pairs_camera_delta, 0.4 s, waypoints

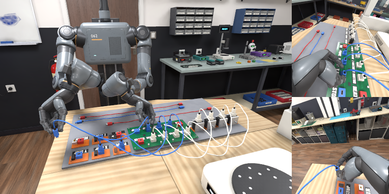R -290 103 534, 31 90 -31, -95 31 -4, 0, tips 14 35 123, 25 58 125, 6 45 63, -14 43 56. L 7 111 718, 22 92 -31, -76 -4 -65, 11, tips 16 -26 123, 25 -65 125, 6 -43 71, -13 -40 63. Base. Camera 444, -1 -91 -41

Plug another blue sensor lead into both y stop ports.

R: position x=+32 y=+29 z=+37 rotation rx=+0.0 ry=+7.8 rz=+3.4 grip=-1 thumb thumb_x=+3 thumb_y=+10 thumb_z=-3 index index_x=-1 index_y=-10 index_z=-3 middle middle_x=+0 middle_y=+0 middle_z=+0 ring ring_x=+0 ring_y=+0 ring_z=+0 | L: position x=+8 y=-42 z=+26 rotation rx=+3.5 ry=+8.8 rz=+1.9 grip=-1 thumb thumb_x=+1 thumb_y=-1 thumb_z=+0 index index_x=-1 index_y=+0 index_z=+0 middle middle_x=+0 middle_y=-1 middle_z=+4 ring ring_x=+0 ring_y=+0 ring_z=+4 | base forward=+0 left=+0 turn_left=+0.0
